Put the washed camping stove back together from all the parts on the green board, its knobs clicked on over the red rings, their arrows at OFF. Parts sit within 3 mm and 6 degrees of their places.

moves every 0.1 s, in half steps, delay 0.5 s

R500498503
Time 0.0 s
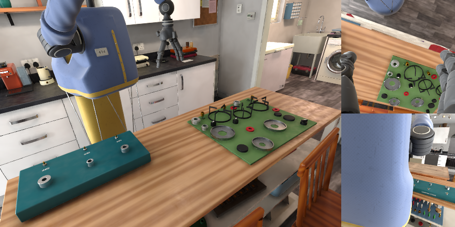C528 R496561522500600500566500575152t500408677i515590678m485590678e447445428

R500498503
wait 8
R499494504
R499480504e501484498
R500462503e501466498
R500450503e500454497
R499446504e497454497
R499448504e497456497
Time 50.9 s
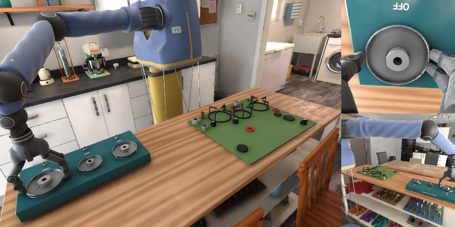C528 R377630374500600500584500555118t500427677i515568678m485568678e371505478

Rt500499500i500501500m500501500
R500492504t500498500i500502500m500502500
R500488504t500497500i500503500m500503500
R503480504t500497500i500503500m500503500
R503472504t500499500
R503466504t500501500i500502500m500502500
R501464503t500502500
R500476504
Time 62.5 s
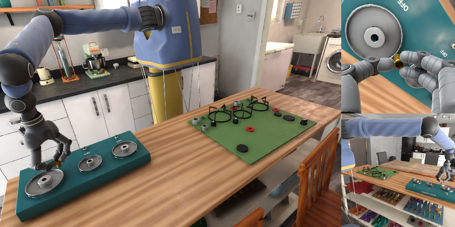C528 R386618382503600507528492596008t500483658i515512660m485513660e367501482

R502498505
R503496504
hold
hold
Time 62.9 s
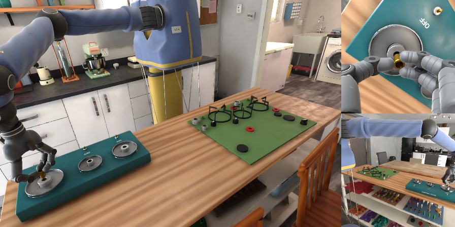C528 R377622374502600507528493596008t500483658i515512660m485513660e375502475

hold
hold
R503496504
R503500504
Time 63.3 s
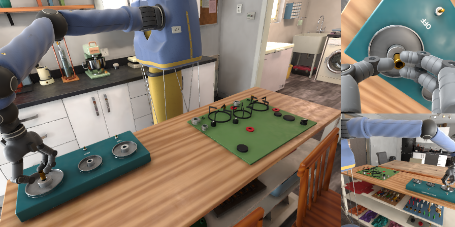C528 R377623374502600506528494596008t500483658i515512660m485513660e375503475

R503504504
R501506503
R500506504
R500508504
R501508503
R503506504
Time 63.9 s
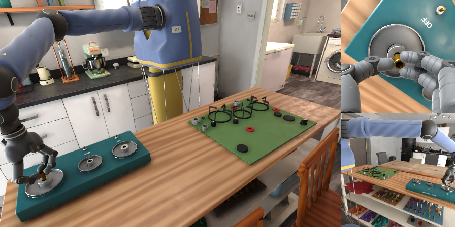C528 R377624374502600506528494596008t500483658i515512660m485513660e375503475

R502506505
R502506505
R501504503t500506498m500490494
hold
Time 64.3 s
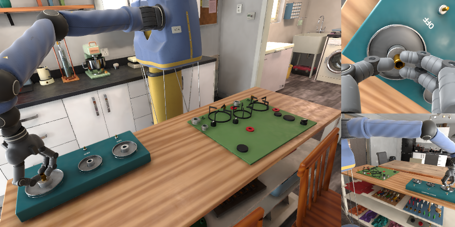C528 R377626374502600506528494596008t500482658i515512660m485513660e376504474

R503494504
hold
hold
hold
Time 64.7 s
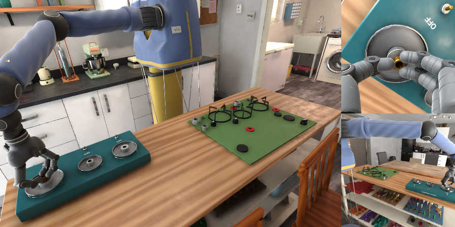C528 R377629374502600506528494596008t500482658i515512660m485513660e376505474

hold
hold
Rt500504499i500496498m500495497
R503494504t500501500i500499500m500499500
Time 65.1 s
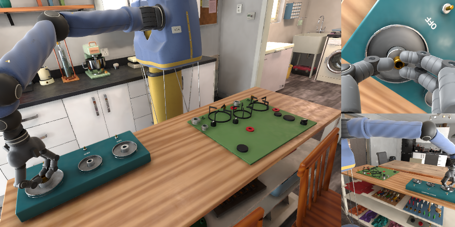C528 R377629374502600506528494596008t500482659i515512660m485513660e377505474

R503492504t500499500i500501500m500501500
R503488504t500497500i500503500m500503500
R504478506497500501500t500496500i500504500m500504500
R512468512t500493500i500509500m500508500
R534470531495500502500t500491500i500515500m500512500
R561478548495500502500i500511500
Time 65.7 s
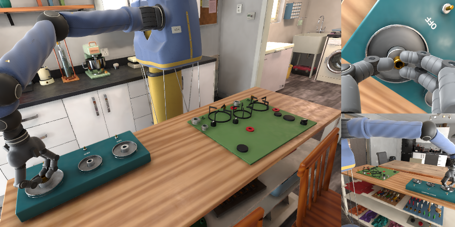C528 R377628374502600506528494596009t500482659i515512660m485514660e376505474

R580486561495502502500
R589490566496502500500
R590494566498504499500
R590498566501504498500
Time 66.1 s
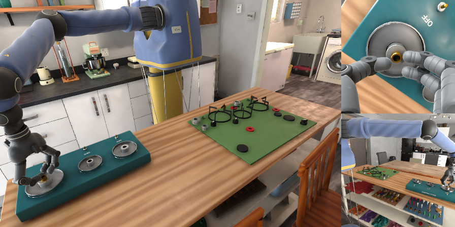C528 R379624375501600504528496596021t500476659i515519660m485520660e374504476

R590498566503506499500e496498505
R592498567503506499500e501498498
R592496567501506498500e503500499
R590498568501508498500e506500496
